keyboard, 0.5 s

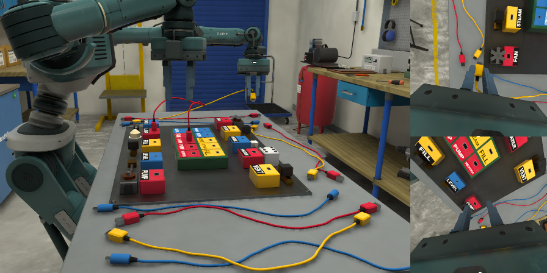R -56 135 808, -1 100 -6, 98 -1 -22, 36. L 172 215 1317, -1 93 -37, -100 0 3, 18. Base. Camera 336, 0 27 96, 100 0 0

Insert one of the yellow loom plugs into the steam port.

L> a22 r11 s54 i11 e17 l2 x18
